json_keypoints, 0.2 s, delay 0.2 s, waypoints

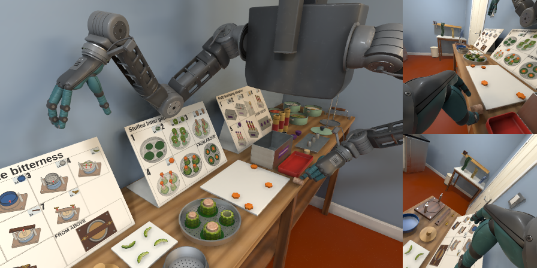R 621 -265 1224, 0 0 -100, 100 0 0, 96, tips 15 -12 123, 21 106 124, 4 106 125, -13 107 122. L -17 96 895, 1 -64 -77, -100 0 0, 26, tips 15 -19 124, 15 -75 125, 6 -44 74, -10 -40 66. Camera 888 315 1427, -71 -58 -40, -63 77 0
{"right": {"points": [621.5, -264.9, 1343.7, 563.5, -264.9, 1223.7, 679.5, -264.9, 1223.7], "thumb": [14.9, -12.1, 123.1], "index": [21.1, 105.7, 124.2], "middle": [3.9, 106.3, 125.3], "ring": [-12.6, 106.7, 121.6]}, "left": {"points": [-17.7, 172.5, 987.7, -39.9, 95.6, 895.4, 6.1, 95.8, 895.6], "thumb": [14.8, -18.6, 124.2], "index": [15.3, -75.3, 125.3], "middle": [6.5, -43.9, 74.1], "ring": [-9.9, -40.0, 65.7]}}

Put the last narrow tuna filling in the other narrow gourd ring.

{"right": {"points": [621.5, -264.7, 1344.1, 563.5, -264.7, 1224.1, 679.5, -264.7, 1224.1], "thumb": [14.9, -12.0, 123.1], "index": [21.1, 105.6, 124.3]}, "left": {"points": [-17.6, 172.5, 983.7, -39.9, 95.4, 891.5, 6.1, 95.9, 891.5], "thumb": [15.0, -18.3, 124.0], "ring": [-9.9, -40.2, 65.0]}}
